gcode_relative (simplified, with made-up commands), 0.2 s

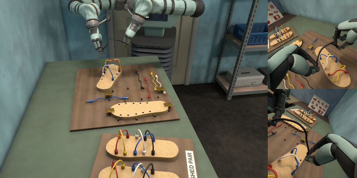R 637 -202 168, 2 27 -96, 99 11 5, 0, tips 13 30 104, 13 48 105, 5 37 56. L 607 -89 202, -23 -41 -88, -97 4 24, 0, tips 13 -31 104, 13 -50 105, 6 -38 52. Base. Camera 1622 146 632, -82 -15 -56, -18 98 0

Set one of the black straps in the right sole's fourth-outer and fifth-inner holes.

T1 G91 G1 X10.8 Y-0.2 Z-19.0 A6.8 B1.3 C2.4 S0.0
T1 M100 (middle) 0.0 0.1 -1.4
T2 G91 G1 X10.8 Y-8.0 Z-27.4 A-6.8 B-2.2 C0.1 S0.0
